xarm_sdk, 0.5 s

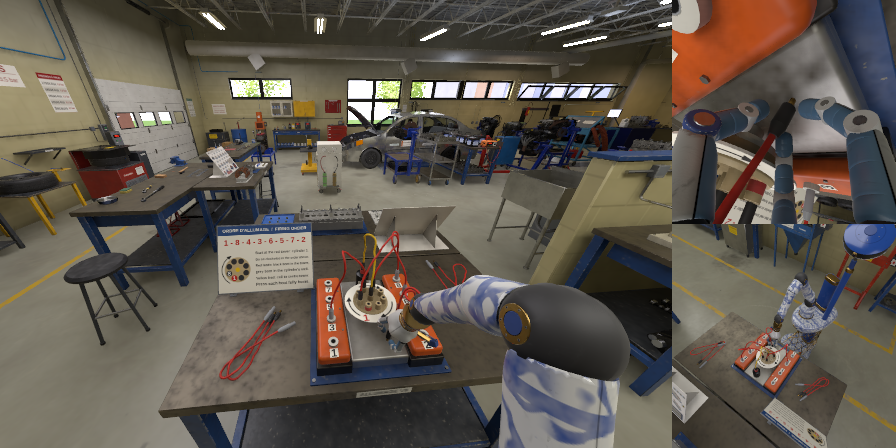R 551 120 91, 35 24 -90, -69 72 -8, 32, tips 0 -24 147, 21 12 147, -21 12 147. Base. Camera 29 174 752, 86 22 -46, 25 -97 0
arm.set_servo_cartesian([551.1, 120.4, 90.7, -175.2, 24.8, -133.9])
arm.set_gripper_position(190)
arm.move_thumb(0.0, -23.9, 146.6)
arm.move_index(20.9, 11.9, 146.7)
arm.move_middle(-20.5, 12.0, 146.7)
base.move(0.0, 0.0, 0.0)

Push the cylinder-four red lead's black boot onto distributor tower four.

arm.set_servo_cartesian([551.0, 120.3, 90.6, -175.1, 24.9, -133.9])
arm.set_gripper_position(96)
arm.move_thumb(0.0, -15.9, 146.6)
arm.move_index(13.5, 7.9, 145.8)
arm.move_middle(-13.6, 7.9, 145.8)
base.move(-0.2, -0.2, 0.0)
